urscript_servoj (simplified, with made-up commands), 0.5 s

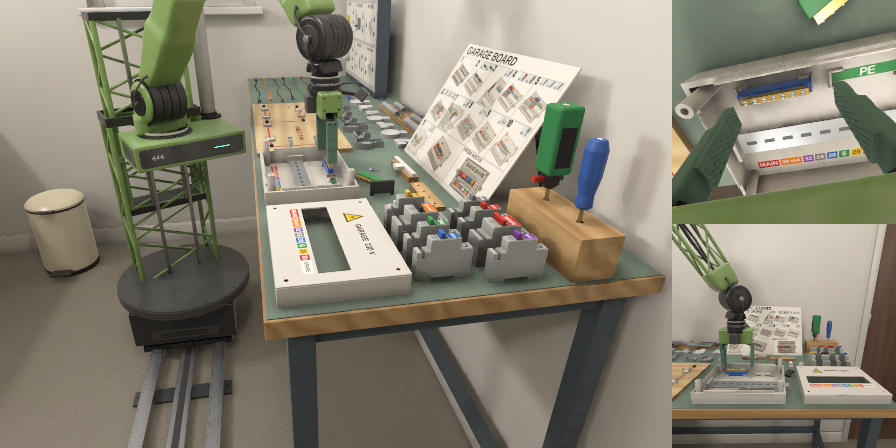R joints -14 32 113 0 35 125, 748 171 54, 1 1 -100, 93 -36 0, 92. Torso joints 558. Base. Camera 1594 -394 377, -73 51 -45, 57 82 0
servoj([-0.2427, 0.5512, 1.9654, 0.0068, 0.6176, 2.1794])
rq_move(30)
set_torso([0.558])
set_base([0.000, 0.000, 0.0000])

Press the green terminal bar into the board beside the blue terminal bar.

servoj([-0.2369, 0.5606, 1.9060, 0.0468, 0.6690, 1.5861])
